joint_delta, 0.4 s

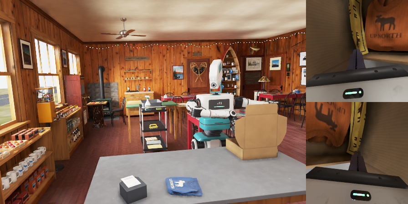R joints 88 13 -97 106 -130 78 7, 506 43 112, 57 14 -81, 82 0 57, 2. L joints 73 70 -79 127 -123 63 -31, 498 253 125, 56 -15 -81, -82 0 -57, 2. Torso joints 352. Base. Camera 1912 -830 672, -98 12 -13, 12 99 -4

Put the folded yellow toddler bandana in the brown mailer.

R497495487543499521544498 L491530500550502514518498 T502 B500500500
